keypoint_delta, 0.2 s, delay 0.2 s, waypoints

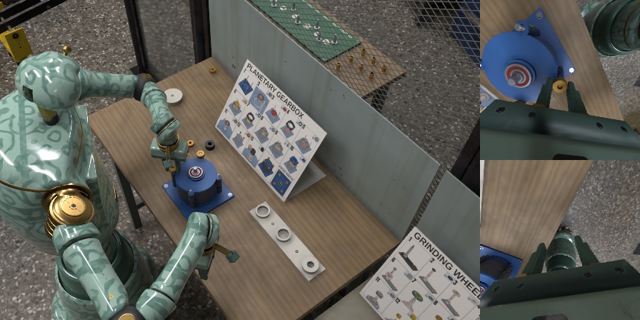R -94 1338 644, 0 100 1, -24 1 -97, 55. L -223 1385 1017, 0 100 0, -99 0 16, 27. Base. Camera 1511, 0 80 60, 100 0 0

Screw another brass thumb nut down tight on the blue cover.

R498500501503501498503500498 L500502500486500503514500497 B500500500
